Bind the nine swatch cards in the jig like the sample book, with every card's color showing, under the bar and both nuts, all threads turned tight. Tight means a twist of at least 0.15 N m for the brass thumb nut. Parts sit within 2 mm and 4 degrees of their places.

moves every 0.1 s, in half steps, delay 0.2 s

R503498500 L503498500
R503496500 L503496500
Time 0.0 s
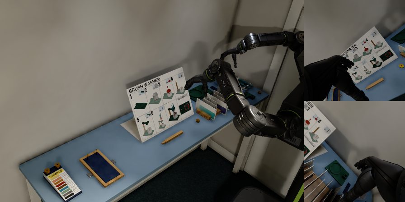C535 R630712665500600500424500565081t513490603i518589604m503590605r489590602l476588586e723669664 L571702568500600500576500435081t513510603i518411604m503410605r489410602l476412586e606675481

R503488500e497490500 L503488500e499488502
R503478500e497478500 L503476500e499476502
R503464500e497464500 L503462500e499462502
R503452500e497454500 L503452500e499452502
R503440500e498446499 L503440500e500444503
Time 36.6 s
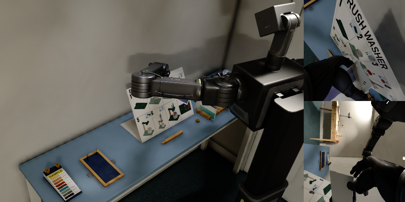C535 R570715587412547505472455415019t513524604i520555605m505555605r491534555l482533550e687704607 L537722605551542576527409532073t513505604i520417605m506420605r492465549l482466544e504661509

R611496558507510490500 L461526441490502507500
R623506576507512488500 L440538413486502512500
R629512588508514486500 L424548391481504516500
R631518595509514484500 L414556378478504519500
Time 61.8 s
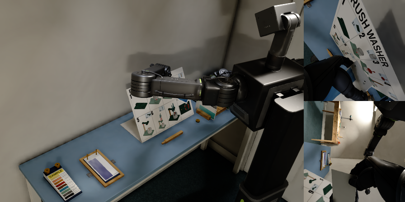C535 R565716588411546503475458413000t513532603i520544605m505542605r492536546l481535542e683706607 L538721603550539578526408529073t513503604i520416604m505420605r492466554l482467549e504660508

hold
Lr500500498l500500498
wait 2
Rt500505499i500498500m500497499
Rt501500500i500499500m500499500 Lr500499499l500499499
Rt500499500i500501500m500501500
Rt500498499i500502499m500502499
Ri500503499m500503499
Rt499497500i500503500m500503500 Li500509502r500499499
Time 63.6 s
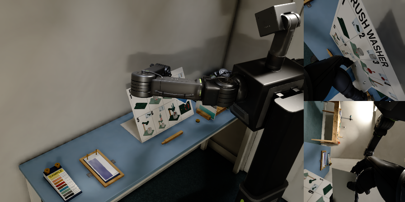C535 R565716588411546503475458413018t513524605i520554605m505555605r492534552l482533547e683706607 L538721603550539578526408529072t512503604i520416604m505420605r492465548l482466544e504660508

Rr500500502
hold
hold
R504498498r500500501
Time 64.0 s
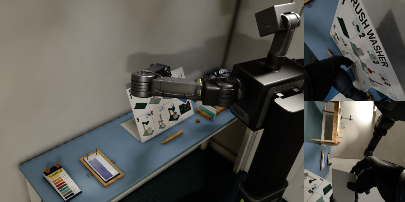C535 R565716588411546503475458413019t513524605i520555605m505555605r492534554l482533550e683706607 L538721603550539578526408529072t513503604i520416604m505420605r492465548l482466544e504660508

R510494497
R520488497
R539484501 L500500497
R558480509501502498500 L496502489499500502500
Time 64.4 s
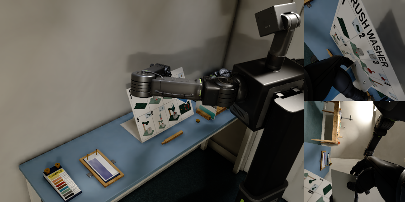C535 R566716588411546503475458413019t513524605i520555605m505555605r492534555l482533550e683706607 L538721603550539578526408529072t513503604i520416604m505420605r492465548l482466544e504660508

R579484524502504497500 L485510474496502505500
R598490543505508494500 L467520450491502508500
R612498561506510489500 L446532425486502512500
R621506578507514488500 L430544400482502514500
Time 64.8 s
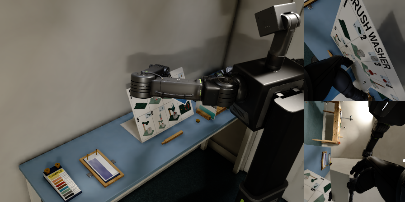C535 R576713590412547505473459413019t513524605i520555605m505555605r492534555l482533550e692702607 L536722601549540577528409530072t513503604i520416604m505420605r492465548l482466544e504660506

R627516587508514486500 L417552383480504517500
R628522593509516484500 L409558375478504519500
R617534584512520481500 L406560372477504520500
R597554570512524477500 L406560372476504519500
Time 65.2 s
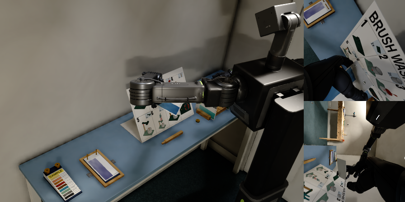C535 R596715604416553514463465414019t513524605i520555605m505555605r492534555l482533550e710694604 L524730585547552572536415538072t513503604i520416604m505420605r492465548l482466544e503660494

R570584550516530469500 L406560372474504521500
R543616529519536464500 L404560374474504521500
R520632513520538463500 L399558377472504524500
R509634502520536467500e477520510 L394554384467504528500
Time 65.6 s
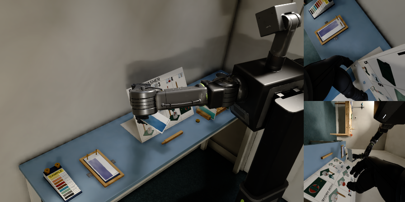C535 R612725616428563530447478418019t513524605i520555605m505555605r492534555l482533550e722686600 L508741563542566563546425548072t513503604i520416604m505420605r492465548l482466544e505661481

R502618497516526475500e474534505 L386550392462506531500
R501600496509518484500e475542496 L378546399457506538500e495502514
R501576498504510491500 L372542407455508541500
R503552500 L370540410452508544500
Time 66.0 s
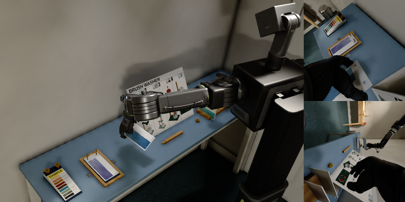C535 R614747617447570549430497429019t513524605i520555605m505555605r492534555l482533550e720688601 L489751543532582547558443559072t513503604i520416604m505420605r492465548l482466544e507662474

R503530500 L375542417452508541500
R501514498501500498500 L383546423456506539500
L403550435462506534500
L430554453472504527500t499490501
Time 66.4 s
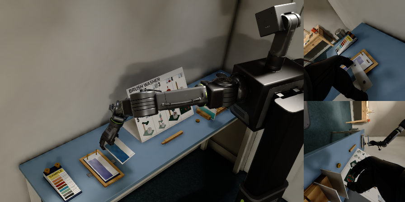C535 R614756617451571551428499431019t513524605i520555605m505555605r492534555l482533550e717693600 L470758529516595525569471566072t513503604i520416604m505420605r492465548l482466544e506663479

L457550471482502517500
L480544487
L494530498496500505500
L500518500
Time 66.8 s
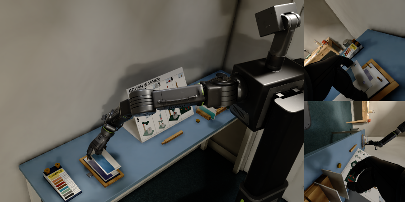C535 R614757617451571551428500431019t513524605i520555605m505555605r492534555l482533550e717693600 L456767519501600507574494567072t512503604i520417604m505420605r492465548l482466544e505668488

hold
L503502500t502490502
hold
hold
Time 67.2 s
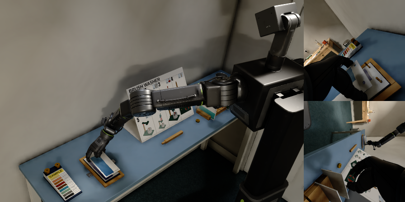C535 R614757617451571551428500431019t513524605i520555605m505555605r492534555l482533550e717693600 L455771518499600505574497568072t512503604i520417604m505420605r492465548l482466544e505671492

hold
hold
hold
hold
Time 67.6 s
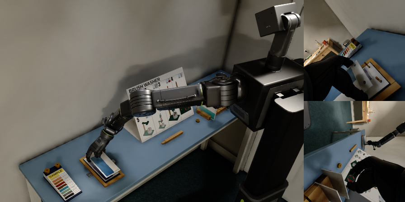C535 R614757617451571551428500431019t513524605i520555605m505555605r492534555l482533550e717693600 L455772518499600506574497568073t513504604i520417604m505420605r492465548l482466544e505671492

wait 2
R503504500 L498498503
R501512498 L494500508498502496500
R500526500 L489500514496502492500
R500536500 L484502521494500491500
R500542500 L483502522493500490500
R500540500 L485502524494500491500
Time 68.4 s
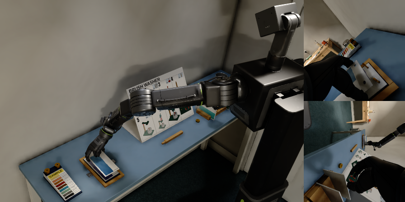C535 R614759617451571551428500431019t513524605i520555605m505555605r492534555l482533550e716694600 L453772520502600504574496567073t513504604i520417604m505420605r492465548l482466544e505672494

R501534498 L491502516496502492500
R501524498 L496502509t500489501m501501501
L499502502
L500502500
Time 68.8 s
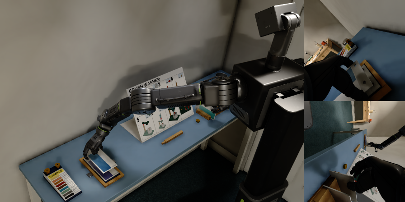C535 R613766618451571551428500431019t513524605i520555605m505555605r492534555l482533550e714696600 L451773523507600501574494567073t513504604i520417604m505420605r492465548l482466544e506675500

R503500500 L500504500
L503506500
L503506500
L503506500
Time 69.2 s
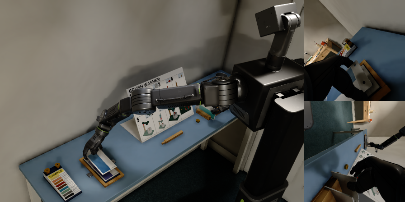C535 R613767618451571551428500431019t513524605i520555605m505555605r492534555l482533550e713697600 L451774524508600501574494567073t513504604i520417604m506420606r492465548l482466544e506676502

L501504498
hold
Lm499503500
L503500500
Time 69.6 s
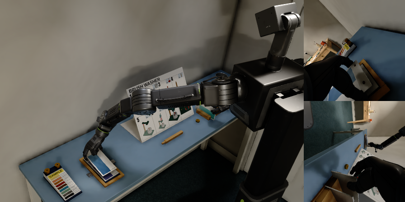C535 R613767618451571551428500431019t513524605i520555605m505555605r492534555l482533550e713697600 L451775524508600501574494567073t513504604i520417604m506420606r492465548l482466544e506677502

hold
hold
hold
Rt500503500i500497500m500498500 Lt502488501i499510502
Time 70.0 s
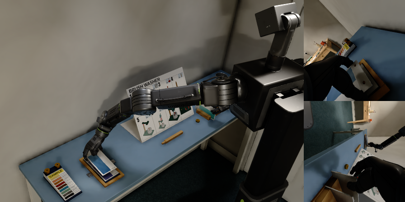C535 R613767618451571551428500431019t513524605i520555605m505555605r492534555l482533550e713697600 L451775524508600501574494567073t513504604i520417604m505420606r492465548l482466544e506677503

Rt500505500i500495500m500496500 L501502498t502487501m500503499l500499499
Rt500505500 L501506498t502486501r499499499
Rt500505500i500495500m500496500 L503510500t501486501
Rt500505500i500495500m500496500 L503510500t500486501m500502500
Rt500505500i500495500m500496500 L503512500
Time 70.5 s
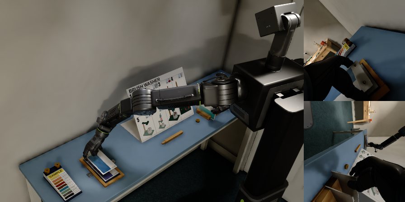C535 R613767618451571551428500431013t513527605i520551605m505553605r492534555l482533550e713697600 L451776524508600501574494567072t514504604i519417604m505421605r492465548l482465544e506678503

Rt500505500i500495500m500496500 L501510498
Rt500505500i500495500m500496500 L501506498
Rt500501500i499499500m500496501
Rt500500499i499500499m500495500
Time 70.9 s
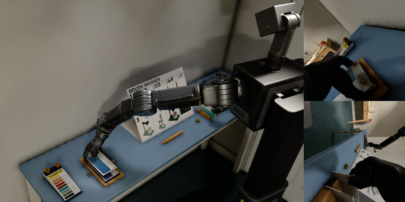C535 R613767618451571551428500431001t513533605i521546606m505548605r492534555l482533550e713697600 L451778524508600501574494567072t513503604i519417604m505421605r491464547l482465543e507680504

Rt500506498i499495498m500499499
Rt501513496i499495498m500499498r500500498l500500499
Rt502517495i499495498m500499498l501500498
Rm500497498r500500497
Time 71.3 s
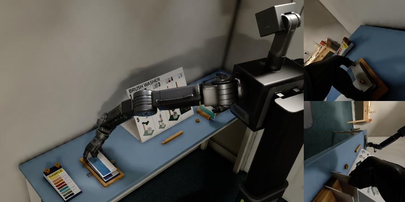C535 R613767618451571551428500431000t512531605i520543606m505544606r492534555l482533550e713697600 L451778524508600501574494567072t513503604i519417604m505421605r491464547l482465543e507680505

Rt501514495l501500498
Rr500500498l501500498
Rr500500498
Rr500500498l500500498
hold
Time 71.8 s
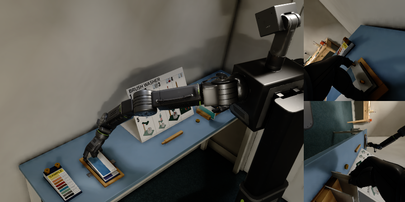C535 R613767618451571551428500431000t512533605i520543606m505544604r492534552l483533547e713697600 L451778524508600501574494567072t513503604i519417604m505421605r491464547l482465543e507680505

Rr500500498l500500498
R500498497e495496506
Ri499496498r500500498l500500498
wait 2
Rr499501499l500501499
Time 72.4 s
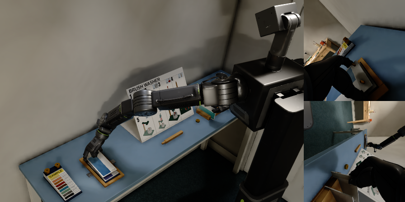C535 R613767618451571551428500431000t512533605i520543606m505544604r492534549l482533544e713697601 L451778524508600501574494567072t513503604i519417604m505421605r491464547l482465543e507680505

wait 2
Lt500493501i500505501m500501500
Rr500501499l500501500 Lt500499500i500500501m500501500
Lt500501500i500499500m500499500
Lt500501500i500499500m500498500
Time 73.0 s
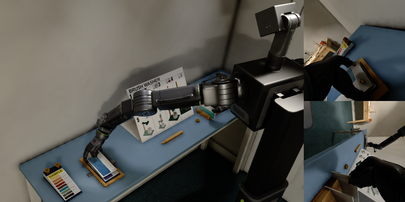C535 R613767618451571551428500431000t512533605i520543606m505544604r491535548l482534543e713696601 L451778524508600501574494567073t513504604i519416604m505420605r491464547l482465543e507680505

Lt500502500i500499500m500497500
Lt500502500i500498500m500497500
Lt500507499i500497500m500492500r500500501l500501502
R501500498 Lt500505499i500496499r500502505l500501503
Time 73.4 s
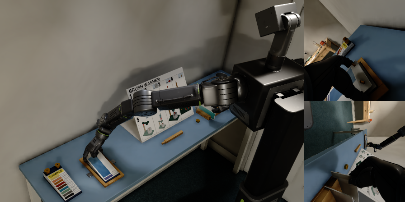C535 R613767618451571551428500431000t512533605i520543606m505544604r491535547l482535543e713696601 L451779524508600501574494567078t513506604i519414604m506418605r491464547l482465543e507680505

Lt500503500i500498500r500501504l501502504
Lr501503504l500500503
Li500501501r501501503l500500501
Ll500500501
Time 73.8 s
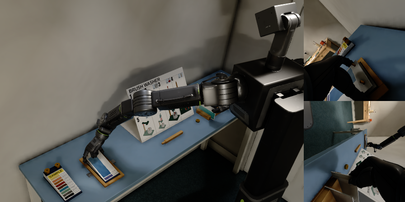C535 R613767618451571551428500431000t512533605i520543606m505544604r491535547l482535543e713696601 L451778524508600501574494567081t513512603i520409604m506411605r491465551l482467547e507680505

Lt500499500r500499503l501501502
hold
hold
L503498500500498503500i501500500l500500501
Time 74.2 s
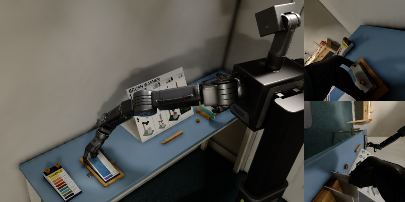C535 R613767618451571551428500431000t512533605i520543606m505544604r491535547l482535543e713696601 L450778524508600501574494567081t513511603i519411604m506411605r492466555l482467549e507680505

L504496498
L502494497501498506500
L502494497502498507500
L501494498502498507500
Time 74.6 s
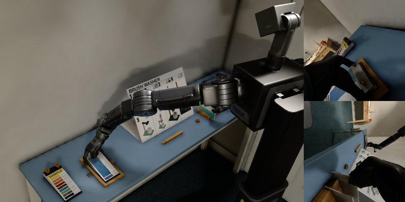C535 R613767618451571551428500431000t512533605i520543606m505544604r491535547l482535543e713696601 L451778524507600501574494567081t513511603i520411604m506411605r492466556l482467550e507680505

L501494498502500507500
L503494500
L503496500500500503500
hold
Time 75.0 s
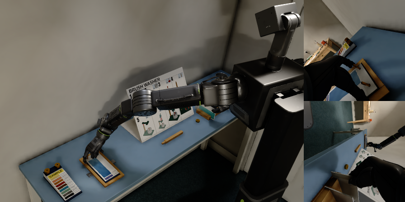C535 R613767618451571551428500431000t512533605i520543606m505544604r491535547l482535543e713696601 L450778523503600502573496568081t513511603i520412605m506411605r492466556l482467550e507679503

Lt500495502i500503501m500503500
Lt500493502i500505501m500508500
Li500505500m500511500
Lt500496500i500502500m500505500
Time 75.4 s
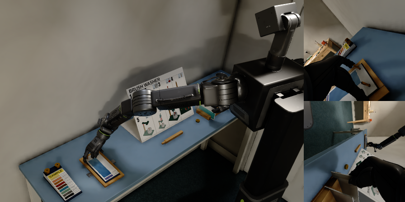C535 R613767618451571551428500431000t512533605i520543606m505544604r491535547l482535543e713696601 L450778523502600502573497568081t513508604i520414605m506412605r492466556l482467550e507679503

Rt502514495i499497499r500501500 Lt500497500i500499499m500504500
Lt500497500i500497498
Lt500499500i500493498
Lt500495501i500495499m500503500r500500498l500500499
Lt500498500i500497498m500501500r500501500l501500500
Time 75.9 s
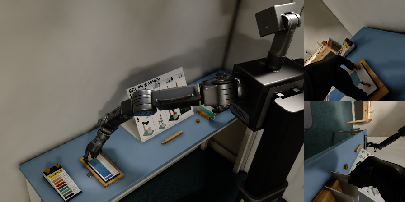C535 R613767618451571551428500431000t512533605i520543606m505545604r492536547l482535543e713696601 L450778523502600502573497568069t513502605i520421607m506420605r492466556l482467550e507679503

hold
Li500501499m500499500r500500501l500500501
Li500503499
Lt500498500i500501500m500501500r500500499l499500500
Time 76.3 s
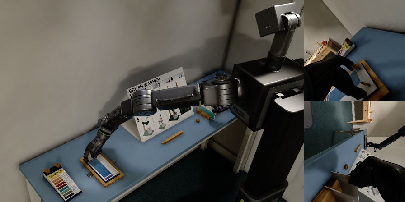C535 R613767618451571551428500431000t512534605i520544606m505545604r492536547l482535543e713696601 L450778523502600502573497568066t513499605i520418606m505423605r492467555l483467550e507679503

Lt500495500i500502501m500503500r500500498l500500498
Lt500501500i500502500m500499500r499500500l501500500
Lm500499500r500500501l501500500
Lm500498500r500500501l500500501
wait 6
L502498501
hold
hold
L502498497
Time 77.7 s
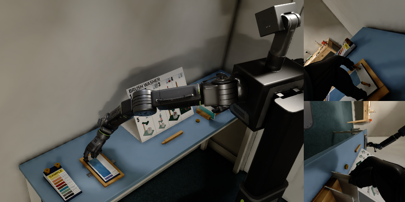C535 R613767618451571551428500431000t512534605i520544606m505545604r492536547l482535543e713696601 L450778523502600502573497568065t513500605i520422605m505422605r492466556l482467550e507679503

L502498491
hold
hold
L503498500
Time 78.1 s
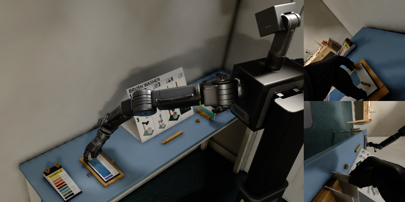C535 R613767618451571551428500431000t512534605i520544606m505545604r492536547l482535543e713696601 L450778523502600502573497568065t513500605i520422605m505422605r492466556l482467550e507679503

L503498502
hold
L502498501
hold
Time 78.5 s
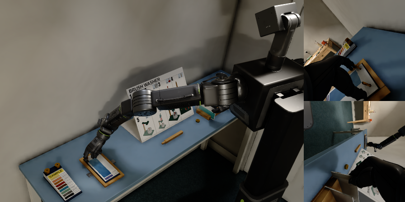C535 R613767618451571551428500431000t512534605i520544606m505545604r492536547l482535543e713696601 L450778523502600502573497568065t513500605i520422605m505422605r492466556l482467550e507679503

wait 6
L502498501
hold
hold
L501498498
hold
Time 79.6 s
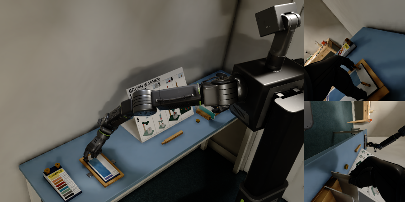C535 R613767618451571551428500431000t512534605i520544606m505545604r492536547l482535543e713696601 L450778524502600502573497568065t513500605i520422605m505422605r492466556l482467550e507679503

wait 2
Lt500504499i500496500m500496500
Lt500509499i500491500m500491500
Lt500510499m500489500
Li500493499
Lt500503499
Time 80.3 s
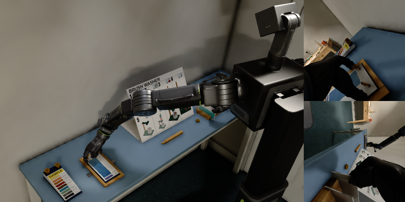C535 R613767618451571551428500431000t512534605i520544606m505545604r492536547l482535543e713696601 L450778523502600502573497568077t513506604i520415605m506416605r492466556l482467550e507679503

hold
hold
hold
R501494498 L503488500
R501486498500500503500 L503474500
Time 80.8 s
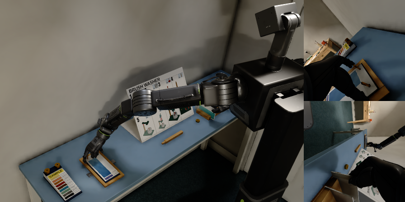C535 R613767618451571551428500431000t512534605i520544606m505545604r492536547l482535543e713696601 L450778523502600502573497568081t513510603i520411604m506410605r492466556l482467550e507679503

R501466498 L507450500501500498500
R501446498t502514495i499495498 L515430504505500496500
R502420497 L534418511514498491500
R503400500 L559416521524496485500
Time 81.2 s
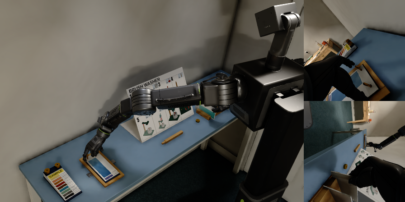C535 R613766618451571551428500431000t513534605i520544606m505545605r492536547l482535543e713696601 L450775524502600502573497568081t513510603i520411604m506410605r492466556l482467550e506676501

R501382498500498500500 L588428536537494478500
R503374500499496502500i499498499m499494497e527446510 L613440546547494470500
R503376500497490508500e525438514 L628450556555494466500
R504386501492484514500 L637456560559494464500
